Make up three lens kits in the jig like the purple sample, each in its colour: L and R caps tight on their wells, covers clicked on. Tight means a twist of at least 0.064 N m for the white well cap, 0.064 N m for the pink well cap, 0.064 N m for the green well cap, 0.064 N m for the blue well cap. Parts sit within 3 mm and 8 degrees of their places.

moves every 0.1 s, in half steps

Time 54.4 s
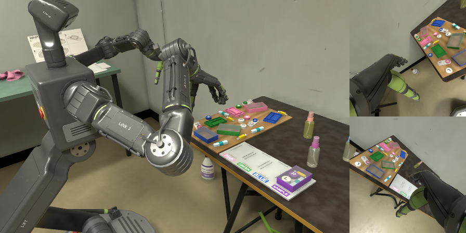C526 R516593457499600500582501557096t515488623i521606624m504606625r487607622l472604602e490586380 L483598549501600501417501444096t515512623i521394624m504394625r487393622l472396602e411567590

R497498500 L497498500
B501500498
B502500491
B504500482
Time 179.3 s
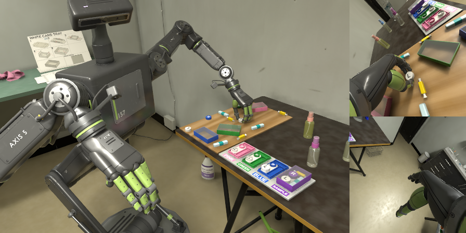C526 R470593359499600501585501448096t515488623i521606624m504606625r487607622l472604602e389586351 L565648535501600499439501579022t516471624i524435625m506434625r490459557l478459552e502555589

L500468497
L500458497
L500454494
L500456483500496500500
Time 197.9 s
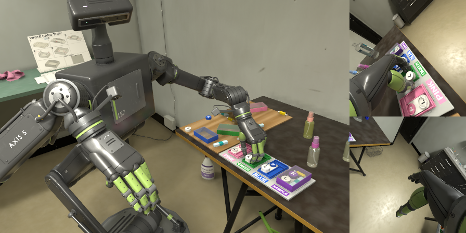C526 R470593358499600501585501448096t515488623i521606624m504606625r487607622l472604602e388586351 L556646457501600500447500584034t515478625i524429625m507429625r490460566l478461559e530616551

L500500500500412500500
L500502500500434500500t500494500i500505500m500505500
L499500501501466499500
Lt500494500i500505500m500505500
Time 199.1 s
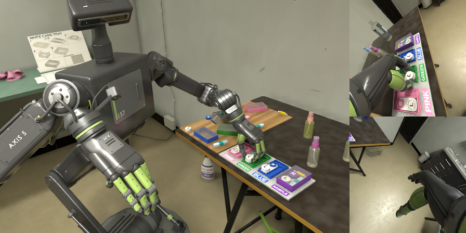C526 R470593358499600501585501448096t515488623i521606624m504606625r487607622l472604602e388586351 L556646457501600500425501566020t516470624i524435625m505436625r490460562l479460556e529621545

L501500501499584501500t501479493l500500498
L500498500499592501500r500500497l500500498
L500498500499594501500
L501498499499592501500t499479493r500499497l500499498
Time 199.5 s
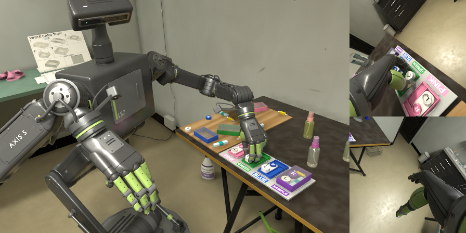C526 R470593358499600501585501448096t515488623i521606624m504606625r487607622l472604602e388586351 L556646457501600500474500596020t518470624i523435625m505436625r490460559l479460554e531613552

L501498499500582500500
L497498497500562500500t496478493m501508497r500499498l500499498
L499498499499532501500
Lt492478492m501506497r500499499l500499499
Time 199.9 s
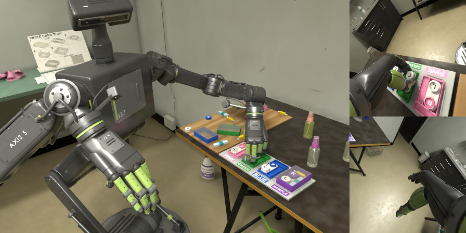C526 R470593358499600501585501448096t515488623i521606624m504606625r487607622l472604602e388586351 L556646457500600500517500598020t521471624i523435625m506438624r490459557l478459552e534611548

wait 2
Lt490478492r499499499
hold
Lt488478492m500506498
hold
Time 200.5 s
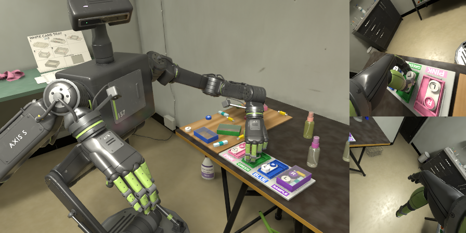C526 R470593358499600501585501448096t515488623i521606624m504606625r487607622l472604602e388586351 L556646457500600500517500599020t521471624i523435625m506437624r489457556l478458551e534611548

Lt493488496i500506498m500503498
Lt500499500i500501500m500501500
Lt501502500i500498500m500498500
Lt500503500i500496500m500496500
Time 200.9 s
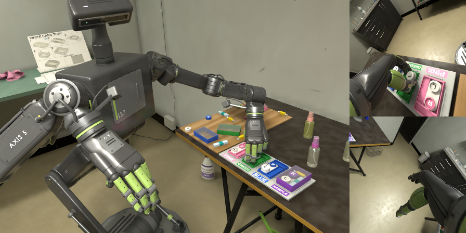C526 R470593358499600501585501448096t515488623i521606624m504606625r487607622l472604602e388586351 L556646457500600500518500598024t522474625i523433625m506436625r489457556l478458551e534611548

Lt498506500i500493500m500492500r500501502l500501501
Lt495506500i500495500m500492501r500501504l501502503
Lt495504500m500495501l501502506
Lt496501500i501500500r500501506l500501504
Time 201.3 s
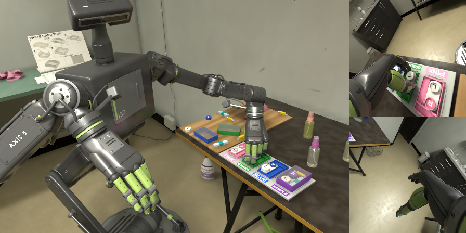C526 R470593358499600501585501448096t515488623i521606624m504606625r487607622l472604602e388586351 L556646457500600500518500598036t517479625i523428625m506428625r490459560l478460555e534611548

L499496501l500500502
L499490501t499499500r500501505l500500502
L499480501r500500502
L499470501r500500502
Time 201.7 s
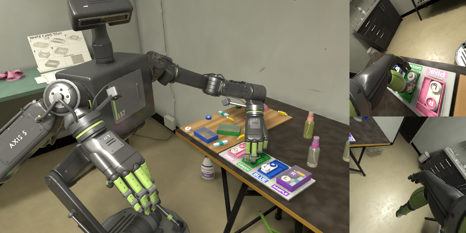C526 R470593358499600501585501448096t515488623i521606624m504606625r487607622l472604602e388586351 L556644457500600500518500598035t516478625i524428625m506428625r490460565l478460558e535611548

L499462504t499500500l501500501
L497460511l501500501
L492464528501498499500
L483472557500494500500l500500501
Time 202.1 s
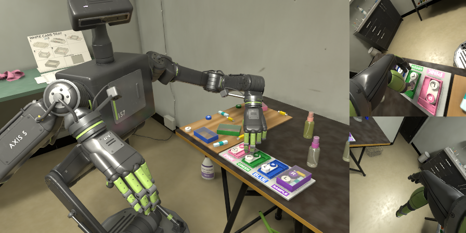C526 R470593358499600501585501448096t515488623i521606624m504606625r487607622l472604602e388586351 L555636461501600500517500599035t515478625i524428625m506428625r490459566l479460559e535607550

L475482588500490500500l500501501
L465492618500488500500
L462498626499488501500
L465498618499488501500
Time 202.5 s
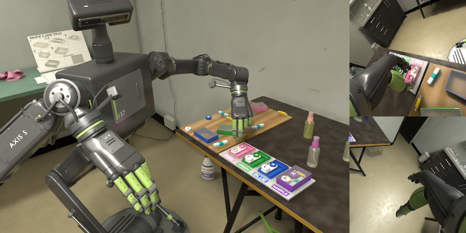C526 R470593359499600501585501448096t515488623i521606624m504606625r487607622l472604602e388586351 L548635485501600499508501600035t515478625i524428625m506428625r490460566l478461560e524594574

L468498603500490500500
L468498603501490501500e428312550
L468498615501488501500e414332530
L468496629501486499500e395374523
